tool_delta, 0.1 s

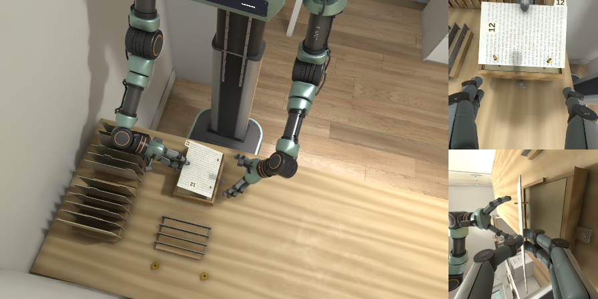R -84 1141 479, 88 43 -20, -42 90 10, 0, tips 0 -7 144, 12 6 146, -12 6 146. L 89 1163 443, -60 79 14, 23 0 97, 126, tips 0 75 145, 12 -74 147, -12 -74 147. Base. Camera 1245, 4 90 42, 100 -5 0

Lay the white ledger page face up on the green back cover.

R500505501494500500500t500521488i500482491m500482491 L500500500 B500500500
